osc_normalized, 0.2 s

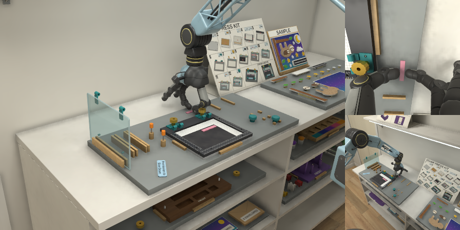R 819 234 877, 0 0 -100, 96 29 0, 11, tips 0 -18 158, 30 124 157, 0 16 161, -30 124 157. Base. Camera -283 802 1439, 83 -37 -43, -39 -92 3

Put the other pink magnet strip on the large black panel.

[0.000, 0.001, -0.021, 0.000, 0.000, 0.000, 0.85, 0.000, 0.000, 0.000, 0.000, 0.000, 0.000, 0.000, 0.000, 0.000, 0.000, 0.000, 0.000, 0.000, 0.000, 0.000]
